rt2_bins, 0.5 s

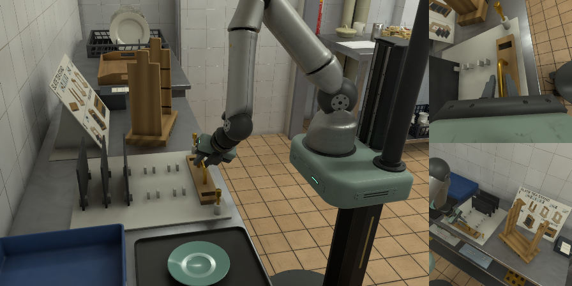R 437 -51 69, 31 -57 -77, -92 3 -39, 22. Base. Camera 671 949 650, -24 -86 -45, -97 25 2

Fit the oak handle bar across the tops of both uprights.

0 128 128 139 128 128 128 254 128 128 128
